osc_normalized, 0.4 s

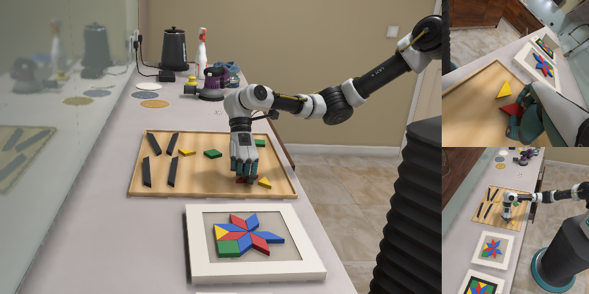R 456 -382 7, 0 -1 -100, 41 91 0, 15, tips 17 26 106, 17 67 108, 6 45 63, -10 42 56, -22 41 51. Base. Camera 1147 436 548, -54 -75 -38, -82 57 6

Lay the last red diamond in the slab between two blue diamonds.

[0.043, 0.071, 0.171, 0.000, 0.000, 0.000, 1.00, 0.000, 0.000, 0.000, 0.000, 0.000, 0.000, 0.000, 0.000, 0.000, 0.000, 0.000, 0.000, 0.000, 0.000, 0.000, 0.000, 0.000, 0.000]
